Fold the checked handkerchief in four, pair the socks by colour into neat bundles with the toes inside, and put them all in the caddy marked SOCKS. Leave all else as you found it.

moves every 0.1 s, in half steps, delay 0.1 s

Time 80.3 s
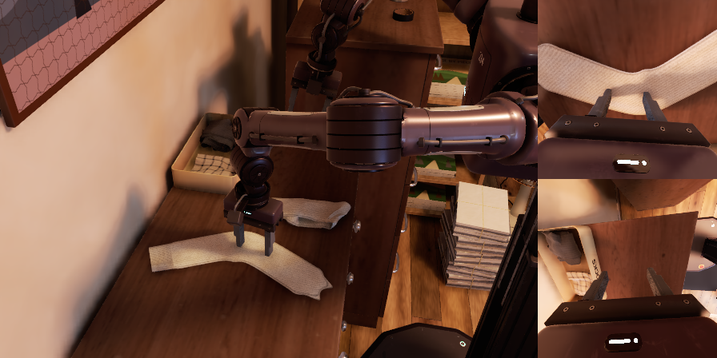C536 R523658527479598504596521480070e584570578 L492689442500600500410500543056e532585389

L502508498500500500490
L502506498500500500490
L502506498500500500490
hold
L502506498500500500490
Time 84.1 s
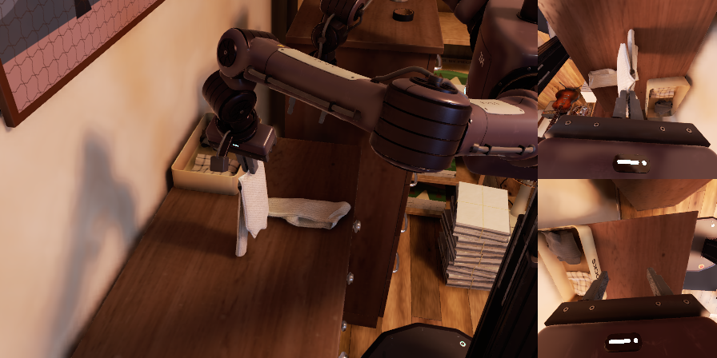C536 R523658527479598504596521480070e584570578 L491636450507591541407491537004e545571372

L492470594508486522500
L491482598508486522500
L492488594508486522500
L493490578508486522500e485498530
L498492559508488520500e491496521
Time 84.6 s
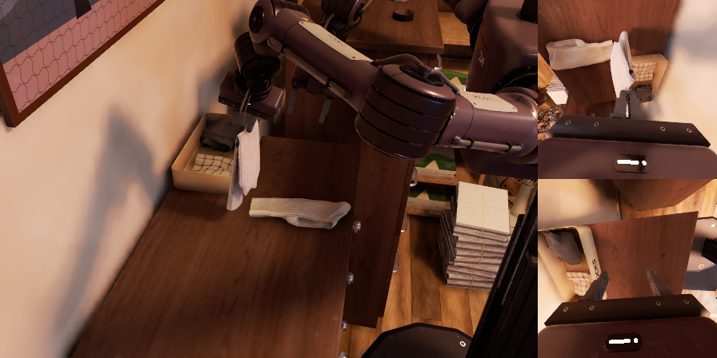C536 R523658527479598504596521480070e584570578 L489632475483587545407470523004e541571379

L500492531505492513500
hold
hold
hold
hold
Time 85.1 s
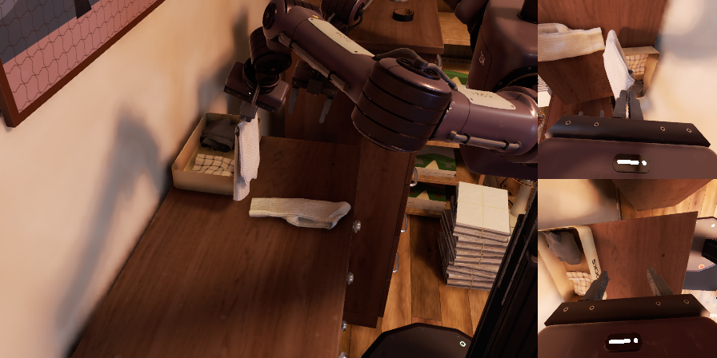C536 R523658527479598504596521480070e584570578 L488631479477585547409465519004e540570380

hold
hold
hold
hold
hold
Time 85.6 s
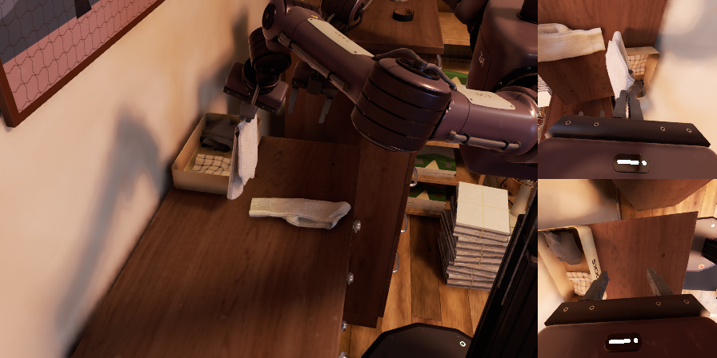C536 R523658527479598504596521480070e584570578 L488631479477585547409465520004e540570380

hold
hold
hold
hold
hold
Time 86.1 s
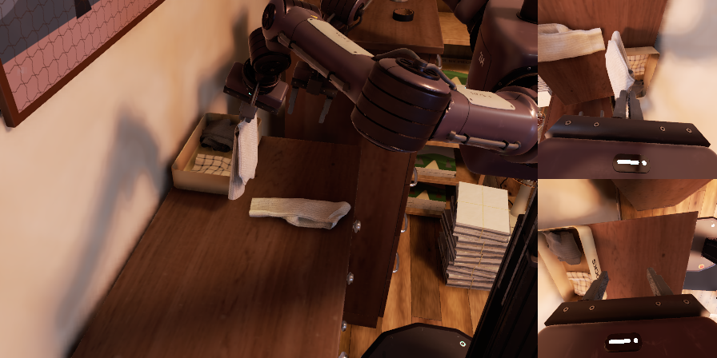C536 R523658527479598504596521480070e584570578 L488631479477585547409465520004e540570380

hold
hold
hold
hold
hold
